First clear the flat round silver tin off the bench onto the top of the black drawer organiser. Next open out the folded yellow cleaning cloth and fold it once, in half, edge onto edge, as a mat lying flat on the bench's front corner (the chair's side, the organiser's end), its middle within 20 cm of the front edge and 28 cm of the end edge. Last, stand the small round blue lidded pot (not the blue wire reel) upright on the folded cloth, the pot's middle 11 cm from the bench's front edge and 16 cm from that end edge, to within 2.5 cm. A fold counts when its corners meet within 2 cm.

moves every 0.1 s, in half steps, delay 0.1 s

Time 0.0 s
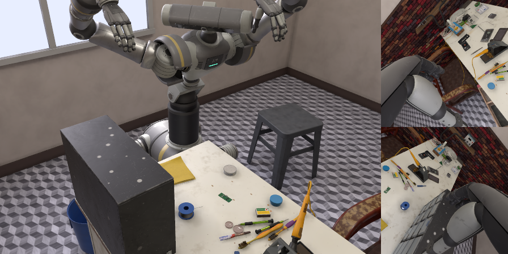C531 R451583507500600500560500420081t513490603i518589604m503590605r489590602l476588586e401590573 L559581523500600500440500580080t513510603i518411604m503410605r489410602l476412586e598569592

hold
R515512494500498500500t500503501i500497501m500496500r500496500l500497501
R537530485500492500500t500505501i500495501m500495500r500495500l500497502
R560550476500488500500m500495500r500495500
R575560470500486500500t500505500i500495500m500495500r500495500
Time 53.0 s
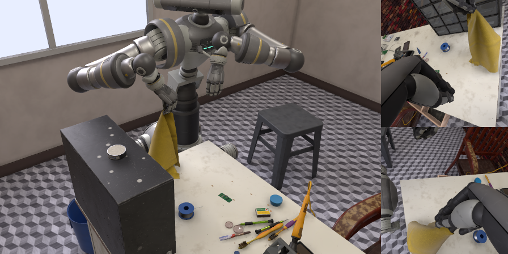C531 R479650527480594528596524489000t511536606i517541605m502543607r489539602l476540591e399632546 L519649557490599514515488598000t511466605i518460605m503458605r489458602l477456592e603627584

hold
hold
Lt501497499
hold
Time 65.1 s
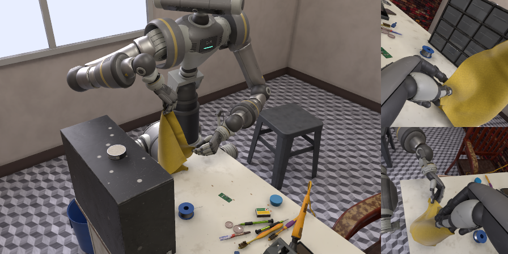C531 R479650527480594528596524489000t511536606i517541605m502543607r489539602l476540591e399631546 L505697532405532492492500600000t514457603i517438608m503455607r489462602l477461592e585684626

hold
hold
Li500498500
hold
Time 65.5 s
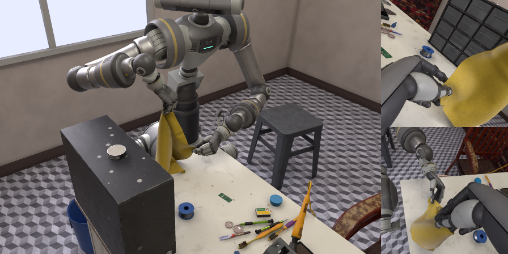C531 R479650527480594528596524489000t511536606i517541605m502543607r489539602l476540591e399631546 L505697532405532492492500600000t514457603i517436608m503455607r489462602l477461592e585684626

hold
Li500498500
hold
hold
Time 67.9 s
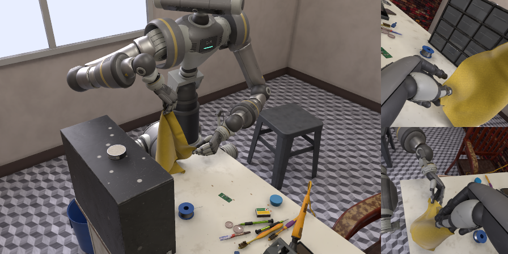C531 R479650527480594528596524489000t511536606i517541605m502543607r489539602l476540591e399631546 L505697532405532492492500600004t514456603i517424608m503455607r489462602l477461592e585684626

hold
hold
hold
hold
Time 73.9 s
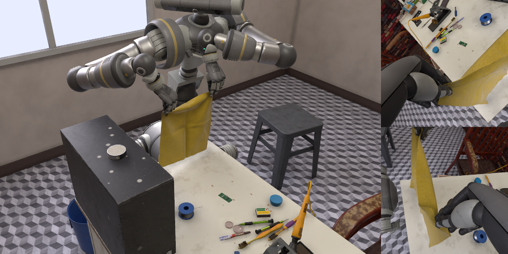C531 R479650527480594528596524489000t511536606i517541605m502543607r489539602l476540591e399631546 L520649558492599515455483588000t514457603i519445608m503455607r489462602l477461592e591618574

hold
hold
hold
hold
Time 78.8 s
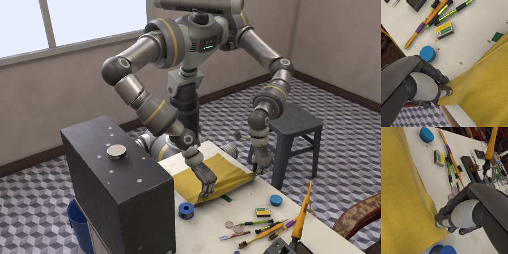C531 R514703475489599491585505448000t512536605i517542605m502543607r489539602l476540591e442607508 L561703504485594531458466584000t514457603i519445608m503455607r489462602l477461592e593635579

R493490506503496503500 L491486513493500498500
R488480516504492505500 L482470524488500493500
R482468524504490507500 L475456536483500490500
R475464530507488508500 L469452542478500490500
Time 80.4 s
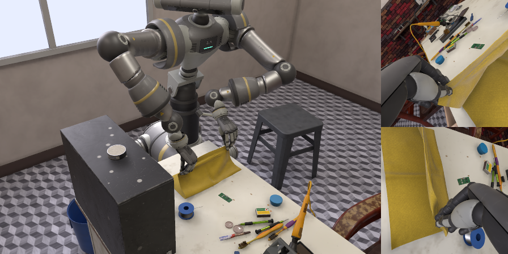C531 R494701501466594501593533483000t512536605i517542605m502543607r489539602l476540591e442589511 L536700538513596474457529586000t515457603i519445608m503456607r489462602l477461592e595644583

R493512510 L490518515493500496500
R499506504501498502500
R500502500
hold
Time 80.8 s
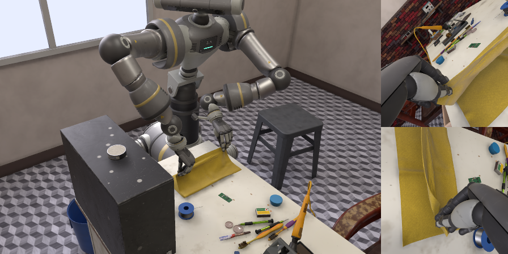C531 R492703503465594501593535486000t512536605i517542605m502543607r489539602l476540591e442590511 L534703540515594469458534584000t514457603i519445608m503455607r489462602l477461592e593648584

L500500500
L500500500
hold
R496506499 L495506504495498497500e493516504
R489516499 L486518510490496495500e481542512
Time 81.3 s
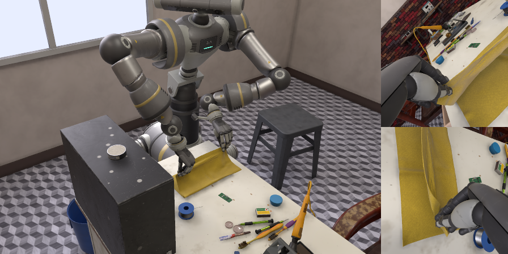C531 R492703503465593501593535486000t512536605i517542605m502543607r489539602l476540591e443589511 L534703540515594469458535584000t514457603i519445608m503455607r489462602l477461592e593648584

R485526498 L479530514485494492500e470560519
R483532499 L477536515480494489500e463566523
R485532500 L483536513483496490500e465558525
R490530503 L489532512490498495500e479542521
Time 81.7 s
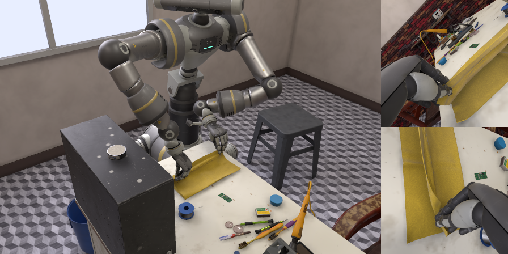C531 R489709503465593502593535486000t512537605i517542605m502543607r489539602l476540591e441594510 L530709543523588459457547577000t515457603i519445608m503456607r489462602l477461592e587659588

R496520501 L495522506e489524514
L499510502e496510507
hold
hold
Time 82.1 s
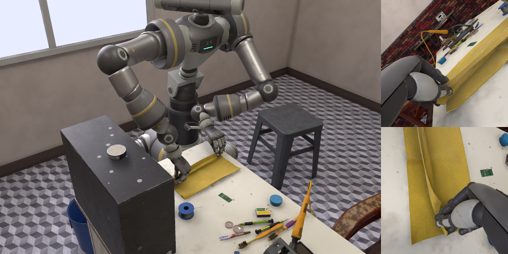C531 R488712503465594501593535486000t512537605i517542605m502543607r489539602l476540591e440598510 L529713544524587457458550576000t515457603i519445608m503456607r489462602l477461592e584665591

hold
Lt498506501i499515496m500503498r500496500l499497500
Rt501505498i500499499m501499498r499504501l499504501 Lt497512501i498514495m500500498r500493500l499493500
Rt501492500i501509501m501509499r499513501l498512502 Lt497517500i498509495m501495498r500490500l499490501
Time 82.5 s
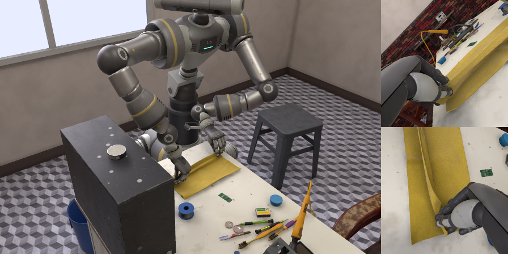C531 R488712503465594501593535486000t512537605i517542606m502544607r489539602l476540591e440598510 L529713544524587457458549576000t515460604i519449607m503457606r489460602l477459592e584665591

Rt501482500i500516501m501518500r498522501l500521501 Lt497518499i499501495m501489499r500490500l499490500
Rt501481499i500517499m501515498r501514499l501518500 Lt498517498i500492497m500488500r500489500l500490500
R500500500t500487499i500511499m501509499r502509499l502510499 Lt500509500i500486502m500489501r500489500l501489500
Rr501504499l501504499 Lt501502501m500494501r500492500
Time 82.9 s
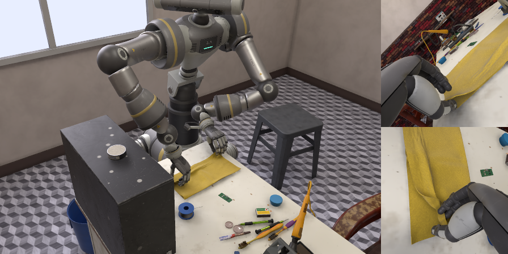C531 R488712503465593501593535486028t513520605i518559605m503560605r489558602l476561592e440598510 L529713544524587457458549576023t511482603i517448603m504444605r489445602l477444592e584665591

Rl501502499 Ll500495500
Rr500502500 Lt501498501
hold
hold
hold
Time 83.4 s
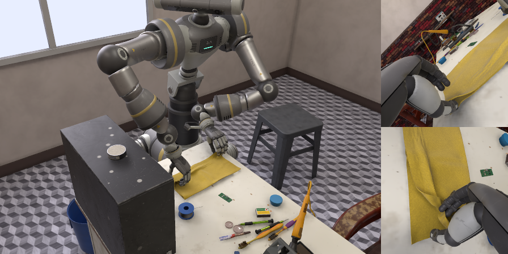C531 R488712503465593501593535486031t512518604i518561605m504561605r490561602l477563592e440598510 L529713544524587457458549576025t512480605i517442605m504441605r489441602l477439592e584665591

R502498499 Le499510511
R506494498 L498500501
R510492499 L499500502e498516515
R514492498 L497498505e499516517
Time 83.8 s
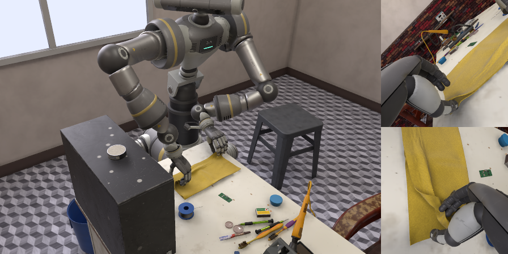C531 R489711503465593501593535486031t512518604i518561605m504561605r490561602l477563592e441597509 L528713544524587457458549576025t512480605i517442605m504441605r489441602l477439592e584667593

R516492497 L496498507e497516518
R516492497 L494496508e496514514
R513494500 L493496506e497514511
R508496500 Le498508507
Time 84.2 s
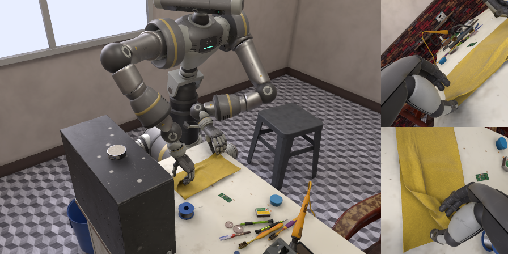C531 R492710503465593501593535486031t512518604i518561605m504561605r490561602l477563592e443596509 L527712545524587457458549576025t513480605i517442605m504441605r489441602l477439592e584669596

hold
hold
hold
hold
R504498499499500502500t500497500i500503500m500503500r500503500l500503500 L495486489505500503500t500503500i500497501m500498500r500497500l500497500e497506503
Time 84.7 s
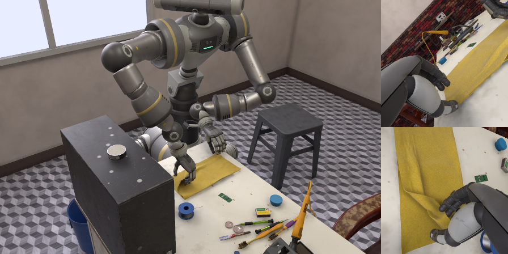C531 R493710503465593501593535486031t512518604i518561605m504561605r490561602l477563592e443596509 L527712545524587457458549576025t513480605i517442605m504441605r489441602l477439592e584670597

R508496500499500504500t500494500i500506500m500506500r500507500l500506500 L486474475512500507500t500506500i500494501m500494500r500494500l500494500e492510507
R511494501500500506500t500494500i500506500m500506500 L481480462520500511500t500507500i500493500m500493500r500493500l500493500e481514508
R513494500498500507500l500504500 L476492455525500514500e473514501
R513496502498500507500 L475498451530500516500e472508489
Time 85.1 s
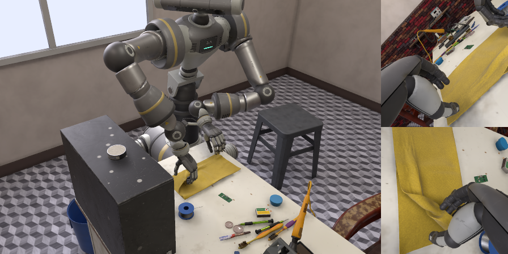C531 R494709503462592501592538486041t512513604i518566605m504566606r490567602l477568592e446595508 L525709541520591464456541580035t512484605i517437606m504436605r489436602l477434592e582672598

R511500501500500506500 L475498451530500518500e471498477
R508506500500498506500 L476500453528500517500e471492473
R506508500498500507500 L476502455527500515500
R502510501499500504500 L481510464525500514500
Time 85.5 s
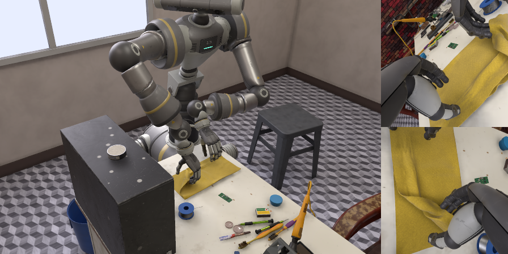C531 R496709503457590500590542486044t512511604i518567605m504568606r490568602l477570592e451594507 L519709531509599485452517586040t512487605i517434605m504434605r489434602l477432592e576672594

R502510499499500504500 L486518473518500511500
R500512500 L491528484510500507500
R498510501 L498534492
R487506504 L499524498
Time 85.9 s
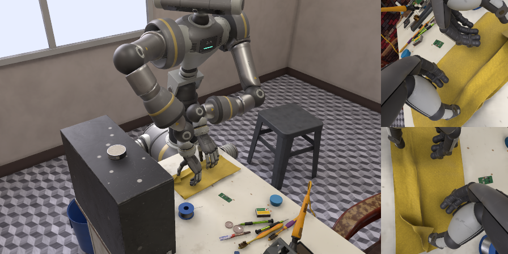C531 R497711503454589499588545486044t512511604i518567605m504568606r490568602l477570592e453596506 L515713525500600500451501587040t512487605i517434605m504434605r489434602l477432592e570672591

R474502505
R469500507
R469498507
R471496506 Lt501500500
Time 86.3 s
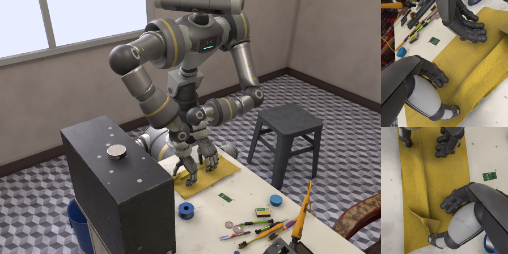C531 R492712504454589499588545486044t512511604i518567605m504568606r490568602l477570592e449597507 L515715525500600500451500587040t512487605i517434605m504434605r489434602l477432592e570673592

R471494506
R469494507
R471492506
R471494506 Lt502500500m499500500
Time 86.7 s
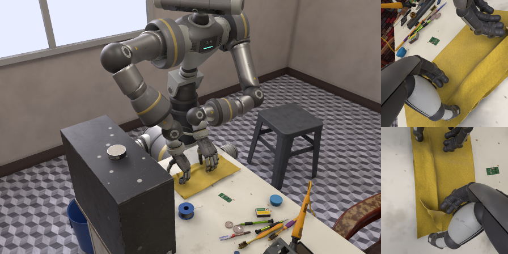C531 R486711505455589499588545486044t512511604i518567605m504568606r490568602l477570592e442596509 L515715525500600500451500587040t512487604i517434605m504434605r489434602l477432592e570673592

R471496506
R470502505
R472504504
R474508505
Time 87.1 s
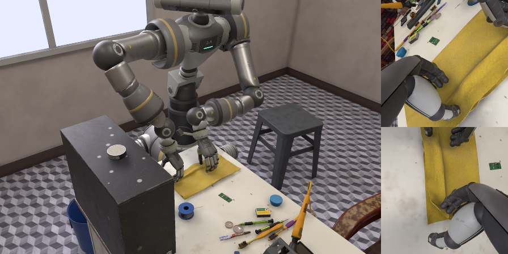C531 R479710507454589499588545486044t512511604i518567605m504568606r490568602l477570592e434595512 L515715525500600500451500587040t512487604i517434605m503434605r489434602l477432592e570673592

R477512507
R483512505 Lm501501500
R490510503
R496506501
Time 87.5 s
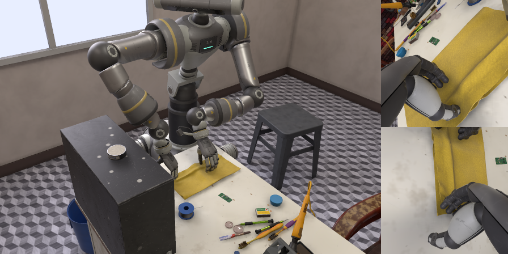C531 R475712508455589499588545486044t512511604i518567605m504568606r490568602l477570592e431597514 L515715525500600500451500587040t513487604i517434605m503434605r489434602l477432592e570673592

L501500502
R498488499 L501488502
R498472499 L500474500
R502454499 L502456499m500499500e508482485
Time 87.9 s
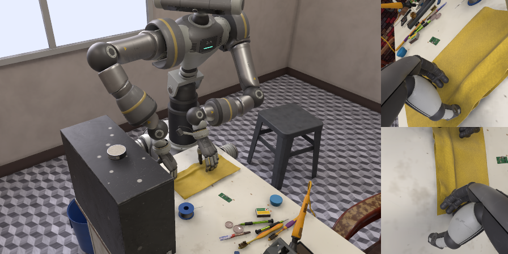C531 R474712508454589499588545486044t512511604i518567605m504567605r490568602l477570592e431597514 L515715525500600500451500587039t513487604i517434605m504435605r489434602l477432592e570673592

R502446499 L500446500t499500500e514472477
R510452497 L500450500e510474478
R516464497 L500464500e504484486
R512482499 L500482500
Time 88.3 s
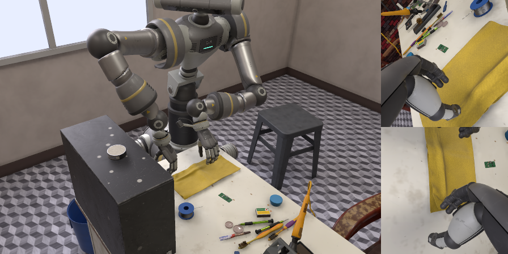C531 R475701508455589499588545486044t512511604i518567605m504568605r490568602l477570592e432586516 L515704525500600499451501587040t513487604i517434605m504434605r489434602l477432592e572668588

R506494498
hold
hold
R503504497495506497500t500503500i500498500m500498500r500498500l500498500 L508496500500502500500t500502500i500498500m500498500r500498500l500498500
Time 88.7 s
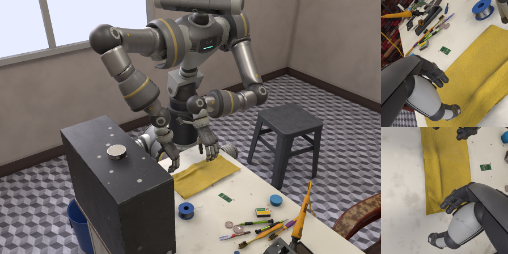C531 R476699507454589499588545486044t512511604i518567605m504568605r490568602l477570592e434584516 L515702525500600500451501587040t513487604i517434605m504434605r489434602l477432592e572667587

R507508496488514493500t500506500i500495500m500495500r500495500l500495500 L516494499500504500500t500506500i500495500m500495500r500495500l500495500
R509512495483518490500m500495500r500495500l500495500 L522494498500504500500t500508500i500492500m500492500r500492500l501495500
R510512493480520489500t500503500i500499500m500499500r500496500l500496500 L525494499500504500500
R512514492478524490500t501508499i500496499m500498499 L527494499500506500500l500497499
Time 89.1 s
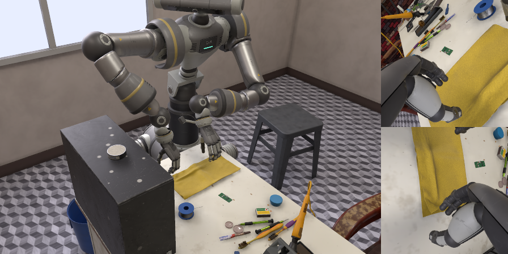C531 R478701507458591496588540475035t512516604i518563605m504563605r490564602l477565592e425592519 L518701525500600500453501588050t513492604i517430605m504429605r489429602l477427592e575667588

R512514492476524490500t501500500i500499500m500499500 L529494498500506500500
R512514490476524490500t500506499i500496500m500497500 L531494499500506500500t500501500
R512514490476524488500t500497500i500500501m500499500 L531492499
R512514492476524488500 L529492498500504500500
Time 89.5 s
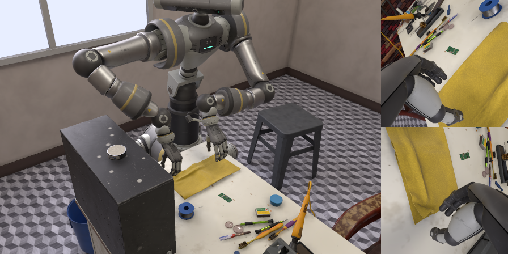C531 R481704504463592488585527454029t513520604i518561605m504562605r490562602l477564592e415607523 L524700525500600499457501590056t513495604i517426605m504426605r489426602l477424591e581665590

R512514492478524488500t500496501 L525494499500506500500
R514514492478524488500 L523494500500506500500
R512514492478522490500e548506465 L523496500500504500500
R513514494481520491500e552504464 L520496498e520488503
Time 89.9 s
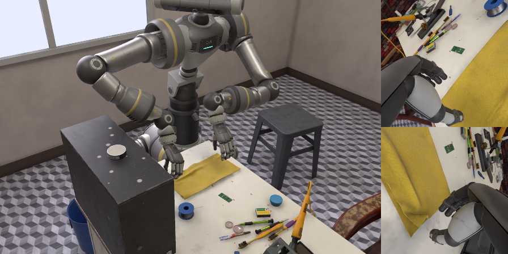C531 R483707502468592478576511436032t513517604i518561606m504561605r490562602l477564592e420611520 L530698525500600499460501592057t513496604i517426605m504426605r489426602l477424591e586664592

R511512495485518490500e551504468 L518496499500504500500
R507508496488514493500e541504476 L514494498
R505506496490510495500e532504482 L513496500
L508498500
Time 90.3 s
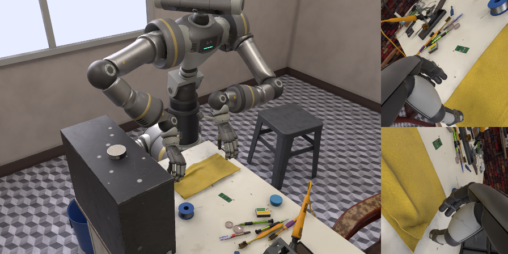C531 R486709501471591470567497426032t513517605i518561606m504561605r490562602l477564592e431612512 L534697524500600499462501593057t513496604i517426605m504426605r489425602l477424591e590662593

L502500499500502500500
hold
hold
hold
